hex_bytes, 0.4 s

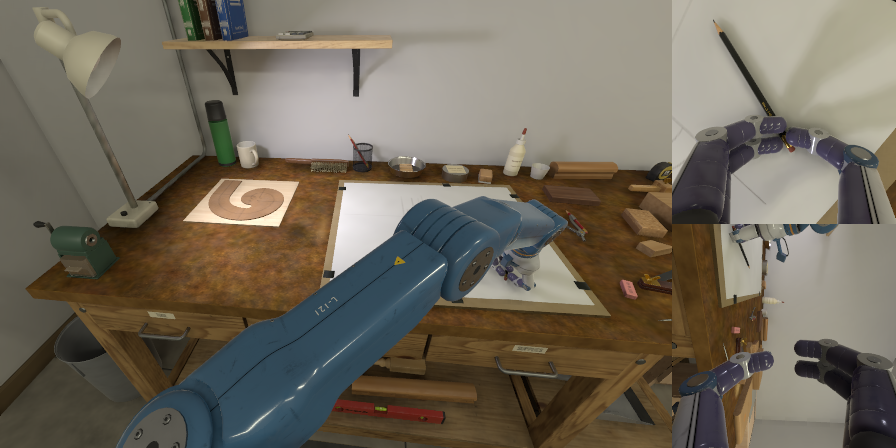R 576 403 235, 12 -3 99, -16 -99 -1, 20, tips 0 -19 130, 12 18 131, -12 18 130. L 420 549 543, 21 91 35, 43 23 -87, 1, tips 0 11 129, 12 -6 131, -12 -8 131. Camera 1462, -1 58 81, 100 1 0

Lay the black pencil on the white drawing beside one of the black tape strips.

800800800800800800D7B800800800800800800800800800800800800800800800FFF8007DF7E18008317E38008257E3
